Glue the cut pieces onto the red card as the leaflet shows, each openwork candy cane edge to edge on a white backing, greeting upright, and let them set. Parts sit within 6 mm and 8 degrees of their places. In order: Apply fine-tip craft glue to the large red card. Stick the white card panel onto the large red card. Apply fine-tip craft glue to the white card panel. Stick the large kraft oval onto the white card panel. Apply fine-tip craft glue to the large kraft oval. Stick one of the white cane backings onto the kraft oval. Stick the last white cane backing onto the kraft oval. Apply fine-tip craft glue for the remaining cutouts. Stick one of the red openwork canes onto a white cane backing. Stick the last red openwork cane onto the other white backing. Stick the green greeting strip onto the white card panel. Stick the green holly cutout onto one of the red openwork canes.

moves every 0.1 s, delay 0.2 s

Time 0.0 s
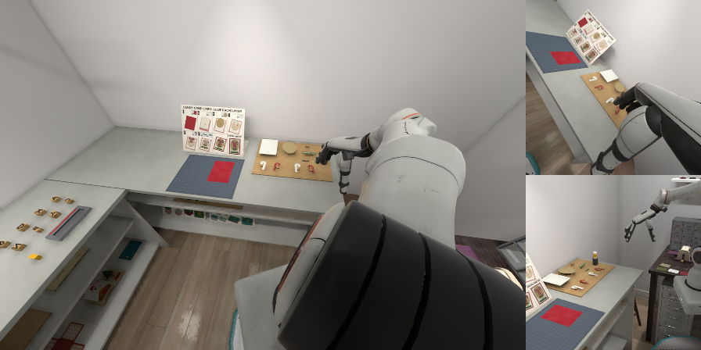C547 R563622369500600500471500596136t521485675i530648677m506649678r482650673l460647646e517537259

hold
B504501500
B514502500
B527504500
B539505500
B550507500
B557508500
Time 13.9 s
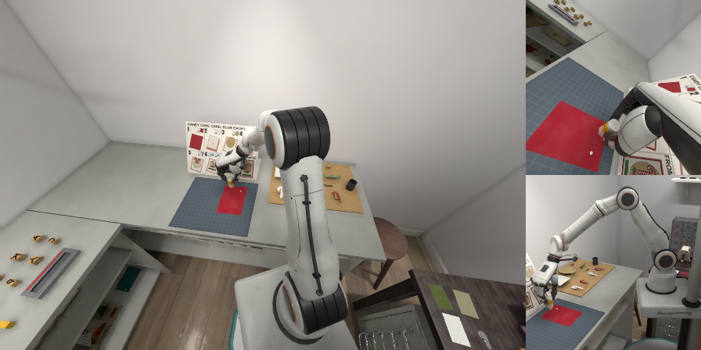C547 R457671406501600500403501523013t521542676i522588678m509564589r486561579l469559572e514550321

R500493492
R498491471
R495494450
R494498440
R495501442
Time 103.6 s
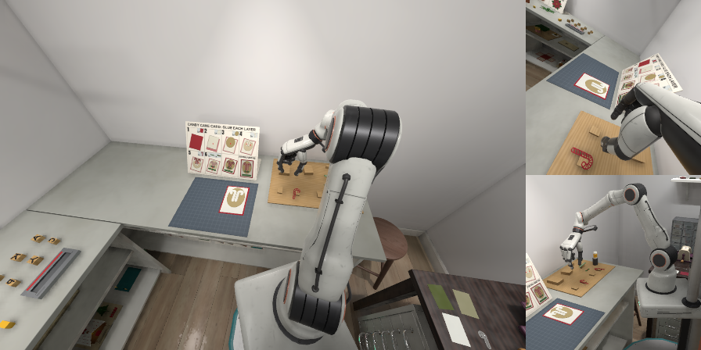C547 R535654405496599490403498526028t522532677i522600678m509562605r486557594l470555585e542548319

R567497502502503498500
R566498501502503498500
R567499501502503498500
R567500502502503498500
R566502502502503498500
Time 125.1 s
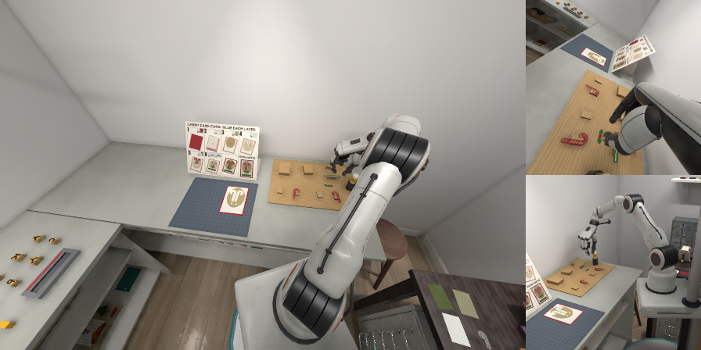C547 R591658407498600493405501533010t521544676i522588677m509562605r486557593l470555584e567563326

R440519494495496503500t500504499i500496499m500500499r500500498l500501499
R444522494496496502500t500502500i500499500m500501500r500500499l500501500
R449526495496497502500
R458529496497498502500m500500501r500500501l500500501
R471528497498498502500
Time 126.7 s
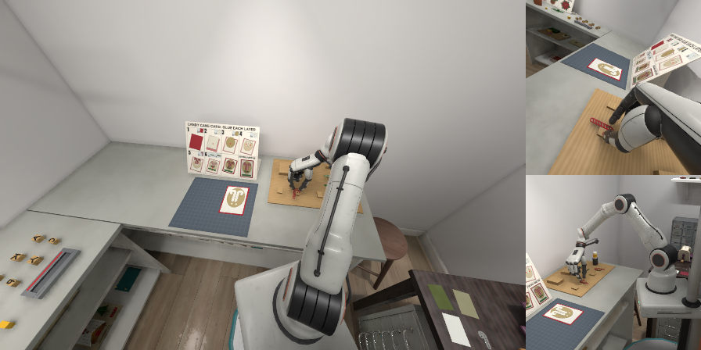C547 R544682402495597478402500522005t522547677i522586678m509562606r486557594l470556585e551563334

R500506498
R500504499
hold
hold
hold
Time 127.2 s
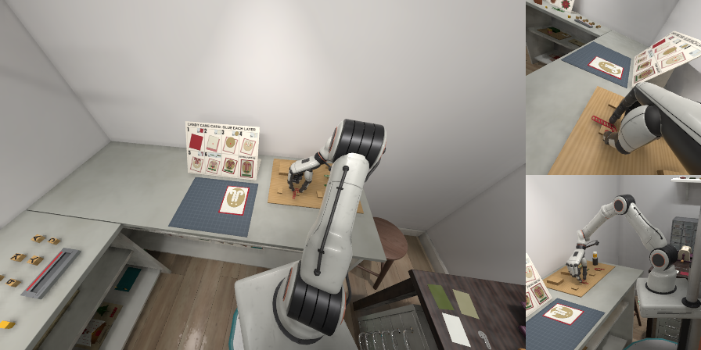C547 R545685402495597478402500522009t521545677i522587678m509562606r486557594l470556585e552564335

hold
Rt500506500i500495500
hold
Rt500506500i501495500
R500500498t500506500i501494500
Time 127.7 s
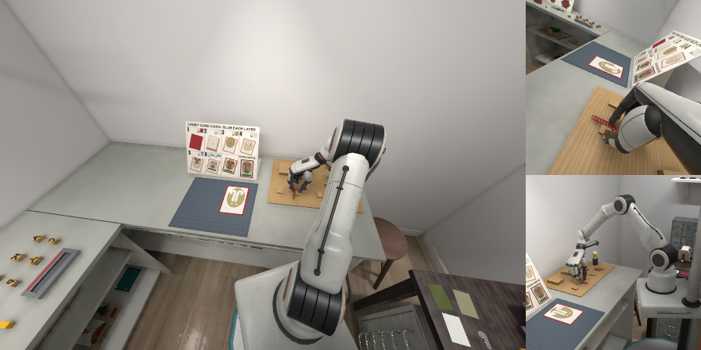C547 R545685402495597478402500522007t522546677i522587678m509562606r486557594l470556585e552564335

Rt499506500i500495500
Rt499506500i500494500
R500500499t499503499i500496499
Rt500506497i501493497m500500498r500500498l501500498
Rt501510496i502490496m500499495r500500496l501500496
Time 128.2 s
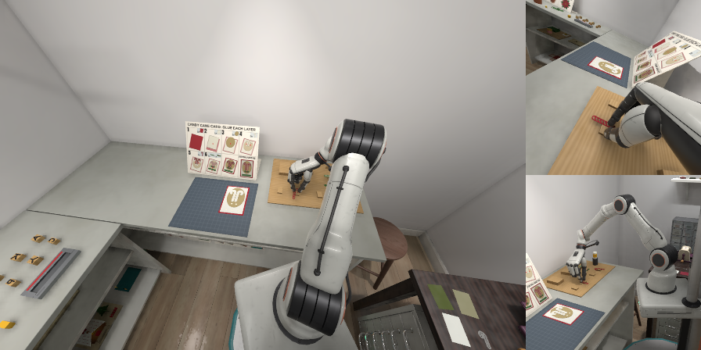C547 R545685402495597478402500522000t522553678i522581679m509562606r486557594l470556585e552564335

Rt501512496i502488496r500500496
R500499499t500509497i501491497m500500495r500500496l501501496
Rt500506498i501494498m500500495r500500496l501501496
Rr500500496
Rm500500496r500501497l500501497
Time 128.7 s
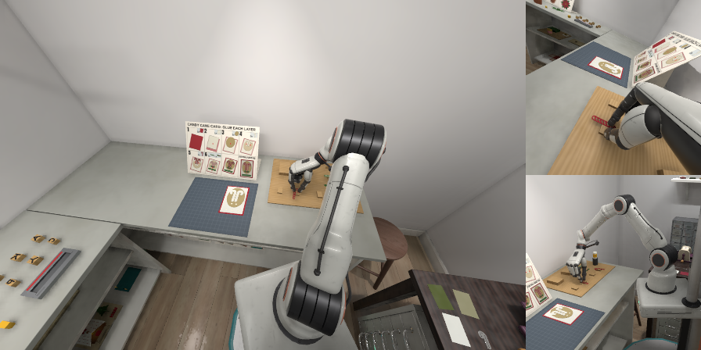C547 R545685402495597478402500522000t522552677i523580679m509562600r486557589l470557580e552564335

Rm500501497
R499496499r499502499
R499491499
R495484499
R486479498
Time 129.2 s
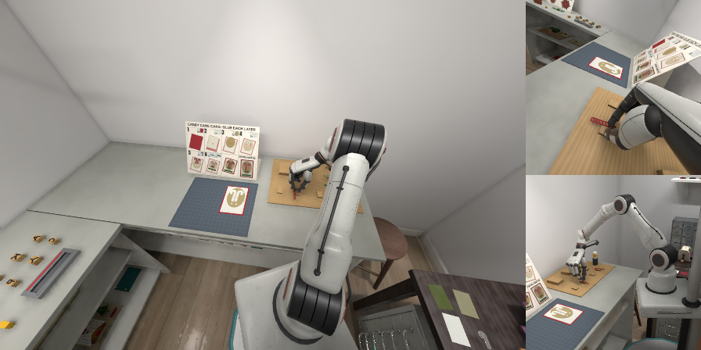C547 R544684402495597478402500522000t521552677i523580678m509562595r486558585l470558576e551563335

R471479498500499500500
R456482498
R445486498499499500500t501506498
R441490498500498500500r500501499
R437494498t501506499
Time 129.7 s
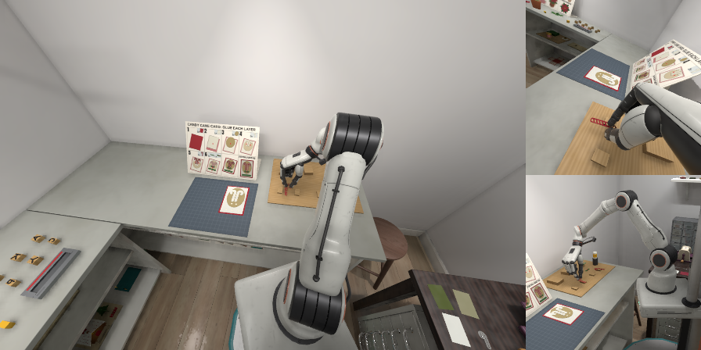C547 R530674402496598478402500521000t521552677i523580678m509562594r486558585l470558576e545557330

R437497498t501507498i501494498
R437501498500499501500t501508498i501493498m500500499r500501498l500500499
R437504498t501509498i501492498m500501497r500501497l500501498
R439508498501499501500t501510497i501491497m500501496l500501497
R444511498t501511497i501490497r499501497
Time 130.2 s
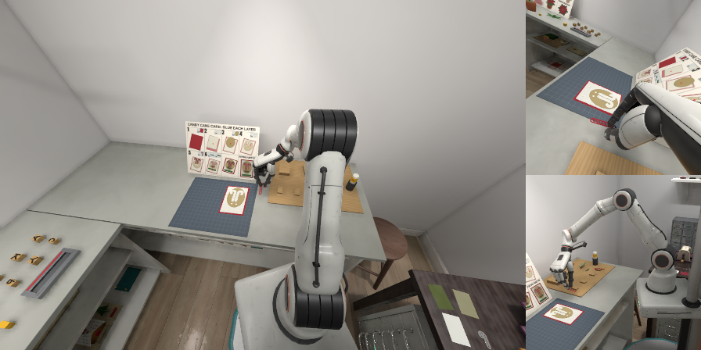C547 R496673401497597477402501518000t521553677i523580678m509563594r486559583l469558576e531554329

R452514498m500500498
R463518499501500502500m500500498r499501498
R477517499r500501499l500500499
R490514500
R497508500
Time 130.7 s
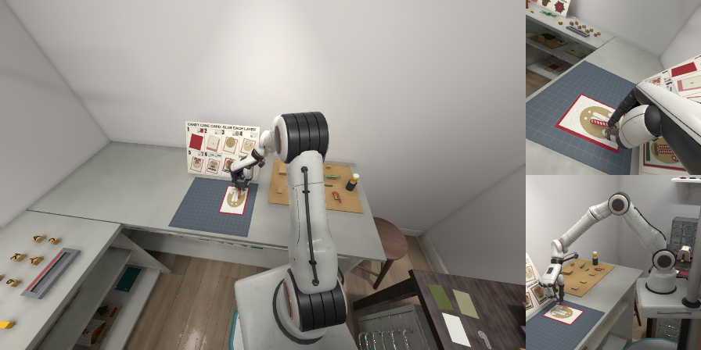C547 R470681400497597477401501516000t520553677i523579679m509564590r485560580l469559573e520557332

R500504500501500501500t502510497i501491497
Rt502506498i501494498
Ri501495498m500499502r500499502l501500502
Rm500499504r500499503l501499503
Rm500499504r500499503
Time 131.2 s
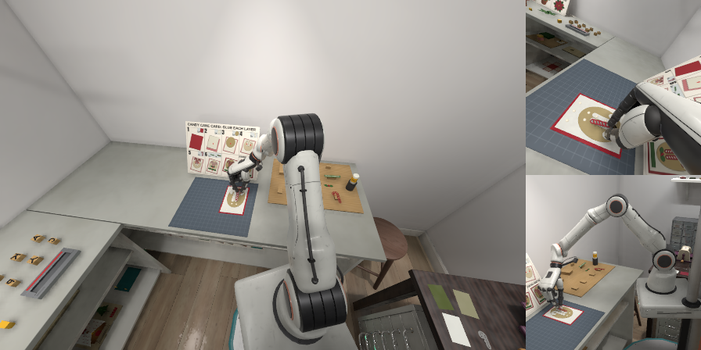C547 R468684400496597478401500517000t520553677i523579678m509564589r486561580l468559572e518559334

Rt501506499m500500503r500499502l501499502
R502499500
hold
hold
hold
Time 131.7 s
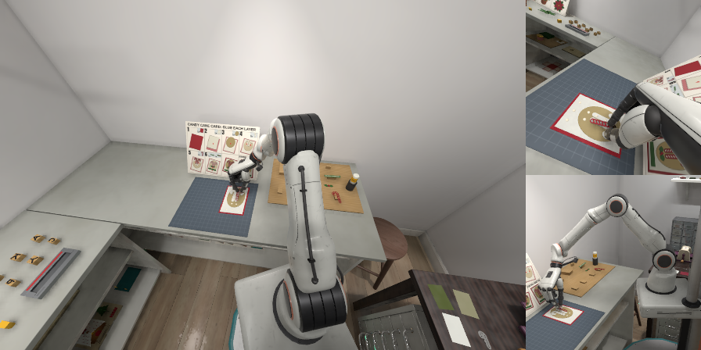C547 R468684400496597478401500517000t520553677i523579678m509563594r486559583l469557576e518559334

R502504498500507500500
R502508498500513500500
R502507498500510500500r500500501l501500501
R501505499t502507498i501494498r500501500l501500500
Rt502506498m500500499r500501499
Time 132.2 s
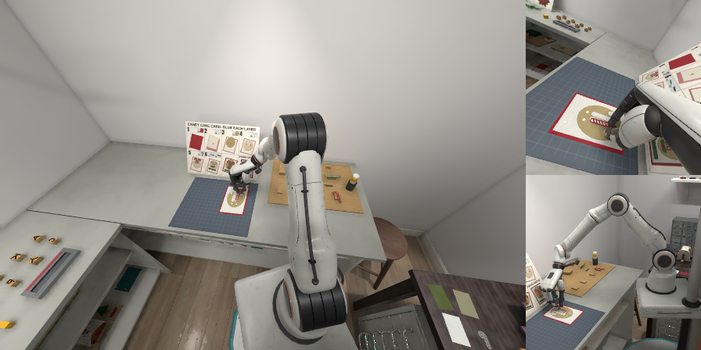C547 R469686400494597478403500526000t520553677i523579678m509563594r486559583l469557576e519558333

Rt501508497l500501499
Rt501509497i500493498m500500498r500500498l500501498
Rt502510497i501493498m500501497r499501497l500501498
Rt501512496i501491497m500501497l500501498
R501501499
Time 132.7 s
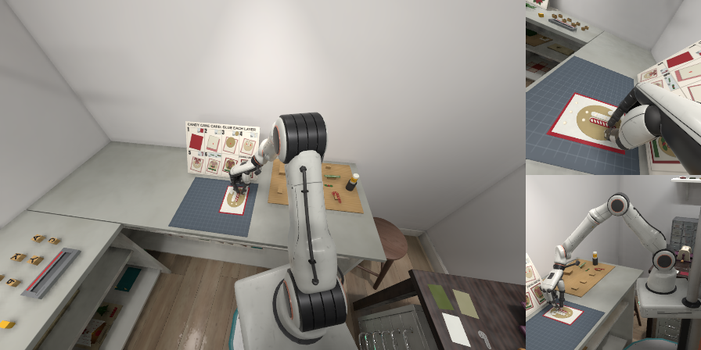C547 R469687401493597478404500529000t521551677i523578678m509563593r486560583l469558575e519558333

R501500499m500500499
Rt502509498i501494498m500499502r500499502l501499502
Rt501502499i500501499m500496506r500498506l502497507
Rt501498500i499506500m500496510r500497511l501497510
Rt501497500m499499511
